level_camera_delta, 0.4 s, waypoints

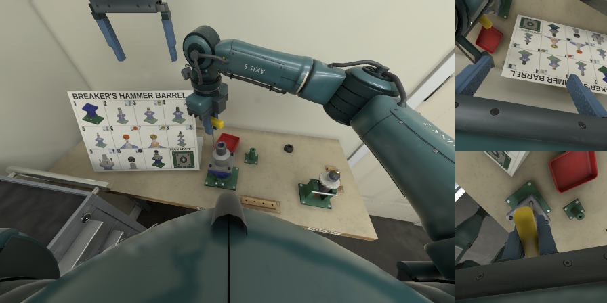R -48 310 354, 0 100 2, 56 -1 83, 17. L -182 126 393, 0 100 0, -100 0 0, 110. Base. Head 0 50. Camera 534, 0 76 64, 100 0 0

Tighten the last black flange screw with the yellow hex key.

R502502500500604501483 L500501500 B501500500 E500499
